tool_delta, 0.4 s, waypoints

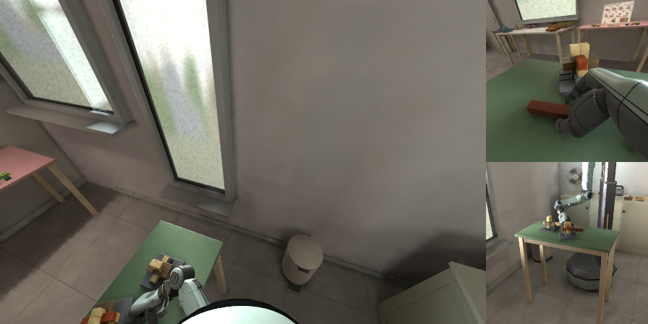R -377 902 93, -14 77 -63, -98 -1 20, 23, tips 20 26 148, 20 85 150, 8 52 90, -13 48 80. Base. Head -4 40. Camera 1683, 0 64 77, 100 0 0

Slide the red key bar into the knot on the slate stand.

R500500500500500500491t499506500i500492500m500500500r500500500 B500500500 E500501
